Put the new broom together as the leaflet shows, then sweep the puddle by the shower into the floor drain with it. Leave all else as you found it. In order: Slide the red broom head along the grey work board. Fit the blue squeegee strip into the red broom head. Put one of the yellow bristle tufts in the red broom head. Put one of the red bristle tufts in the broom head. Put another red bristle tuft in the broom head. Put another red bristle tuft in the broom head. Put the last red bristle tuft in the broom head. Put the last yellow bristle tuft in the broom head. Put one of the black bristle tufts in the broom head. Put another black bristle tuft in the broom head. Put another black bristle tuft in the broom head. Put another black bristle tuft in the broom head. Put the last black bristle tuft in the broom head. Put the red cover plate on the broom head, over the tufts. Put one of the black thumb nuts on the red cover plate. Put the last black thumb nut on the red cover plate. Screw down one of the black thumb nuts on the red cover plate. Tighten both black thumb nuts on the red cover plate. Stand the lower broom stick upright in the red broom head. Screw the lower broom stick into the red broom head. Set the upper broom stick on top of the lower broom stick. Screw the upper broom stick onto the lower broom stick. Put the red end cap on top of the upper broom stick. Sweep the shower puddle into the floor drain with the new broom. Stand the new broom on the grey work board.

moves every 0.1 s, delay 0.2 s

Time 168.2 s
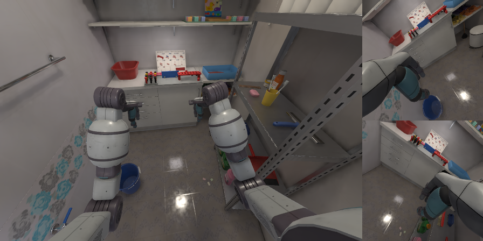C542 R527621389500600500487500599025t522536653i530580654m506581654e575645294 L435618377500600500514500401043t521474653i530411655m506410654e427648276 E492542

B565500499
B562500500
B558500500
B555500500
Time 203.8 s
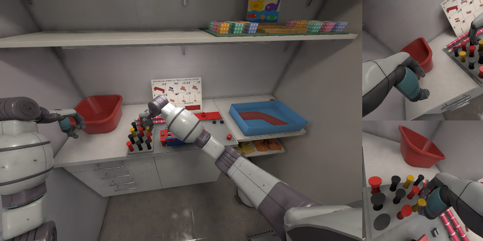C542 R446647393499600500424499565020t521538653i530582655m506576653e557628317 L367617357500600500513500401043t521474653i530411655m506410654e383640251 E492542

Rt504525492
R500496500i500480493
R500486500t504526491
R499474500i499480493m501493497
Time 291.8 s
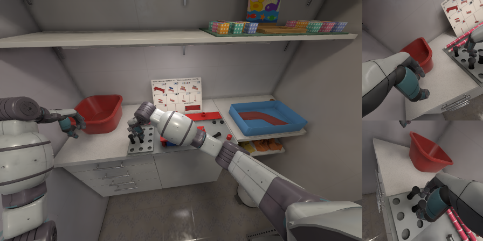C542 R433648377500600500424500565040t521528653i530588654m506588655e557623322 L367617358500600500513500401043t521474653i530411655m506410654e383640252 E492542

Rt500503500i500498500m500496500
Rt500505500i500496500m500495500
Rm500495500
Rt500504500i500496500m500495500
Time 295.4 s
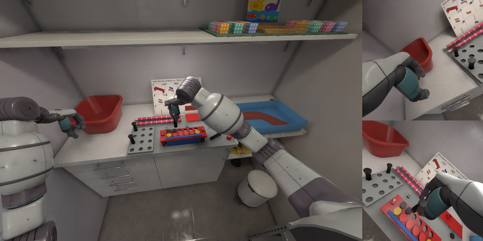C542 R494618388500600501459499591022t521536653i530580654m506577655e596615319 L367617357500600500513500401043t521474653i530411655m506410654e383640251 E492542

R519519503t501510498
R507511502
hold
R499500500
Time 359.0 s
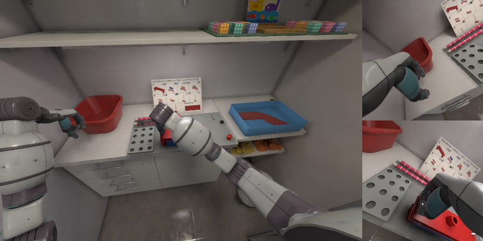C542 R470641379500600500487500599019t521537653i530577654m505576654e568636308 L367617358500600500513500401043t521474653i530411655m506410654e383640252 E492542

Rm500501500
Rt500499500i499501500m500501500
Rt500499500i500502500m500502500
Rt500495500i500506500m500506500
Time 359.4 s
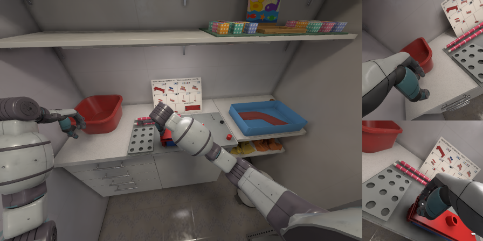C542 R470641379500600500487500599023t521535653i530578654m506578655e568636308 L367617358500600500513500401045t521475653i530410655m506410654e383640252 E492542

Rt500493500i500510500m500511500
Ri500508500m500509500
hold
Rm500501500
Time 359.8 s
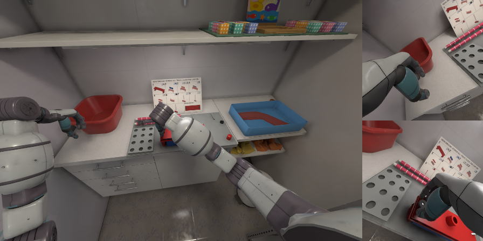C542 R470641379500600500487500599037t521529653i530586654m506587655e568636308 L367617358500600500513500401045t521475653i530410655m506410654e383640252 E492542

hold
hold
hold
R501492500
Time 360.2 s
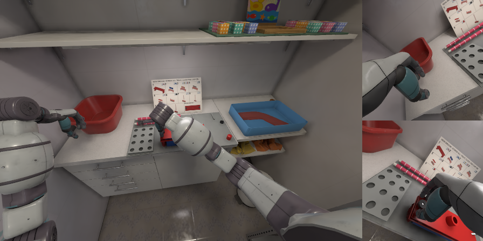C542 R470641379500600500487500599041t521527653i530589654m506589655e568636308 L367617358500600500513500401045t521475653i530410655m506410654e383640252 E492542

R503479501
R515473507500501499500
R532479514500503499500
R547489520500505500500
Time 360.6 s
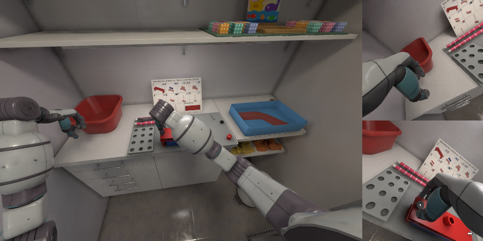C542 R471636380499600500487500599041t521527653i530589654m506589655e568635309 L367617358500600500513500401045t521475653i530410655m506410654e383640252 E492542

R554496522500505500500e536494497
R556499524500505500500e537493496 L509499502500501500500
R555499523500505500500e536493495 L521500504500503500500
R554500523500506500500e533494493 L537502507500505500500
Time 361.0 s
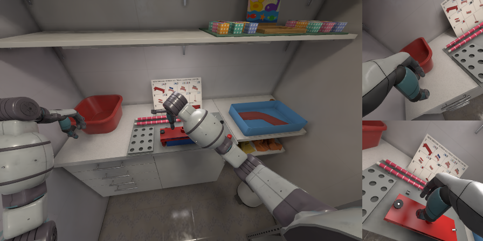C542 R490632387500600500493500600041t521527653i530589654m506589655e578632310 L367617358500600500513500401045t521475653i530410655m506410654e383640252 E492542

R554500523500506500500e532493493 L549503510500507500500
R554500523500506500500e531492493 L556502511500508500500
R555501522500505500500 L559503512500508500500
R554501523500505500500 L558503511500508500500
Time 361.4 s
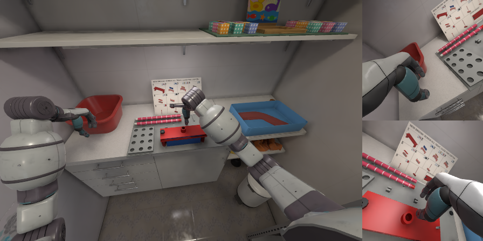C542 R512631397500600500501500600041t521527653i530589654m506589655e592630308 L382618361500600500505500400045t521475653i530410655m506410654e387642254 E492542

R554499523500506500500 L558502511500509500500
R554499523500506499500 L557502511500509499500
R554500522500505499500 L557503512500508499500e525505517
R553503523500505500500 L557503512500508499500e526504518
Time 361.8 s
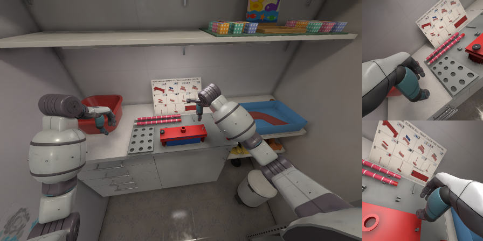C542 R533631406500600500508500600041t521527653i530589654m506589655e603626305 L406619365499600500493500400045t521475653i530410655m506410654e394644260 E492542

R554507523501505500500 L558502512500508500500e526503518
R551515523501504500500 L558503511500508500500
R548522523501503500500 L558503511500508499500
R543528522500502500500 L557503511500509499500
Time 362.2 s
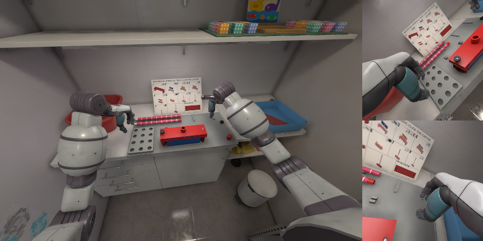C542 R558634416500600499515501599041t521527653i530589654m506589655e613622301 L432620371499600500481500402045t521475653i530410655m506410654e407646269 E492542

R537531520 L557502512500509499500
R531533517e508500493 L557503512500508500500e509493517
R527532515 L557505511501507499500e508493516
R524529513 L555510511501506499500e502492514
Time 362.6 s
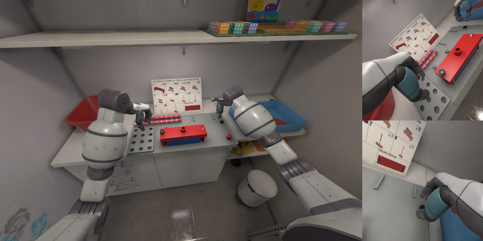C542 R573646425500600499517501599041t521527653i530589654m506589655e617622299 L456621375499600499470499405045t521475653i530410655m506410654e415645276 E492542

R520525511 L553518511500505499500e506495511
R514517508 L545523512500504499500e508498507
R506508504 L536525510e502498503
R500503501 L527524508e497498501
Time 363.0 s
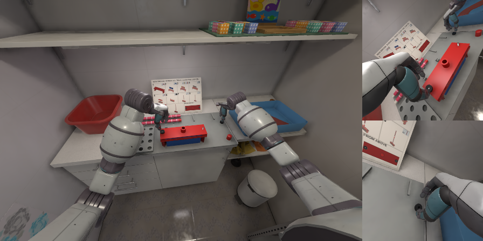C542 R582656429500600499517501599041t521527653i530589654m506589655e618622298 L477627380499600500463499407045t521475653i530410655m506410654e418642281 E492542

L520519506e499499500
L513514504501500499500e504503498
hold
hold
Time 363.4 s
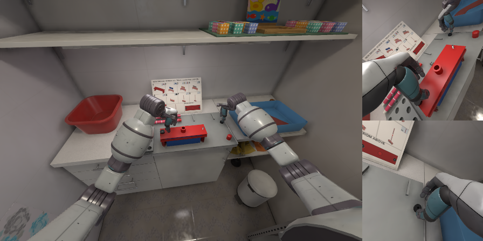C542 R582657430500600499517501599041t521527653i530589654m506589655e618622298 L486635382500600500462499407045t521475653i530410655m506409654e418641282 E492542

L500499500
hold
hold
hold
